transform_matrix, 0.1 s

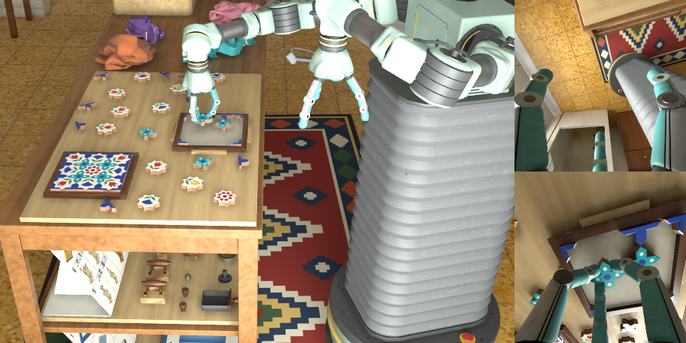R 621 -328 54, 0 0 -100, -49 87 0, 21, tips 0 -8 146, 21 12 146, -21 12 146. L 422 191 310, 0 0 -100, 0 -100 0, 142, tips 0 82 147, 71 -41 147, -71 -41 147. Base. Camera 932 1460 1018, -22 -81 -54, -97 26 1
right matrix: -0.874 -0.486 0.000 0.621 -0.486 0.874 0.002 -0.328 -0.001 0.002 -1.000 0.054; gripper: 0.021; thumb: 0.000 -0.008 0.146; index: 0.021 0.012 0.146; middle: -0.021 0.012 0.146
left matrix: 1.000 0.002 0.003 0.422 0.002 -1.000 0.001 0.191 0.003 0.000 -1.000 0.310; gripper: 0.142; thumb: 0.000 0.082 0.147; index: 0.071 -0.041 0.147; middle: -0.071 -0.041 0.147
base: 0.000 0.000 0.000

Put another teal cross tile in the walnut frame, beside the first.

right matrix: -0.874 -0.486 0.005 0.621 -0.486 0.874 0.005 -0.329 -0.006 0.002 -1.000 0.055; gripper: 0.006; thumb: 0.000 -0.002 0.143; index: 0.011 0.007 0.143; middle: -0.011 0.006 0.143
left matrix: 1.000 0.001 0.002 0.422 0.001 -1.000 0.000 0.191 0.002 0.000 -1.000 0.310
